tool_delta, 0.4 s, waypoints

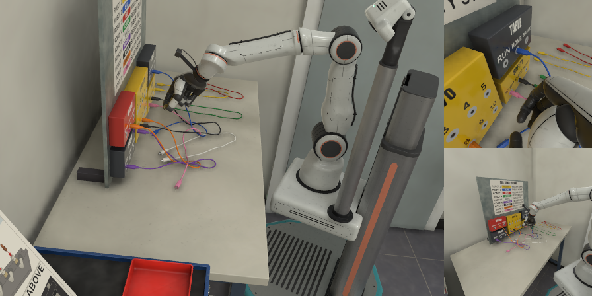R -121 826 1486, -49 82 -31, -16 26 95, 8, tips 24 46 155, 25 88 157, 9 62 105, -14 58 92, -31 56 83. Base. Camera 918, 6 55 84, 99 -11 0

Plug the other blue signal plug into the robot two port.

R489512511494494467499t500500500i500499500m500500499r500499502l500500502 B500500500
